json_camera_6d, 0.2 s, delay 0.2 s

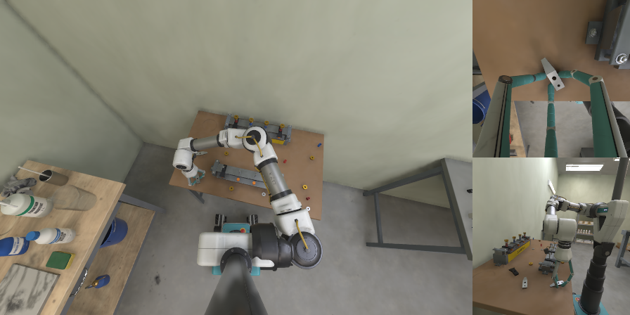R -246 131 1057, 0 41 91, 73 62 -28, 26, tips 0 -19 199, 22 12 200, -13 7 200. Base. Camera 1029, 0 -41 -91
{"arm": {"position": [-0.246, 0.131, 1.057], "rotation": [0.680, -0.669, 0.301, 0.733, 0.619, -0.281], "gripper": 0.026, "thumb": [0.000, -0.019, 0.199], "index": [0.022, 0.012, 0.200], "middle": [-0.013, 0.007, 0.200]}, "base": [0.000, 0.000, 0.000]}

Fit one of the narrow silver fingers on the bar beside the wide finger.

{"arm": {"position": [-0.245, 0.131, 1.058], "rotation": [0.680, -0.668, 0.301, 0.733, 0.620, -0.281], "gripper": 0.001, "thumb": [0.000, -0.008, 0.196], "index": [0.004, 0.003, 0.194], "middle": [0.004, -0.002, 0.193]}, "base": [0.000, 0.000, 0.000]}
